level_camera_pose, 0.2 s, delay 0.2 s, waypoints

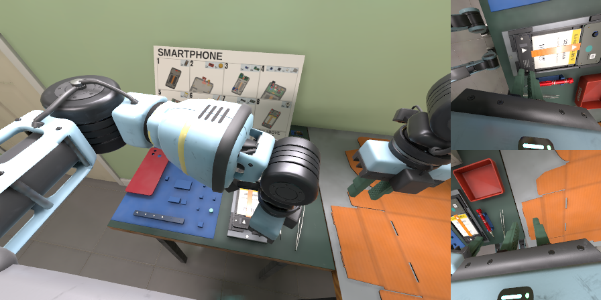R 283 325 173, 0 100 0, 99 0 -17, 30. L 88 405 136, 0 100 0, 52 0 85, 9. Base. Head 9 49. Camera 443, 0 75 66, 100 0 0
R571581293500600500599500483030 L522601284500600500552500585009 B500500500 E500500

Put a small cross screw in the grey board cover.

R571581293500600501599500485030 L506600286500600500552500585010
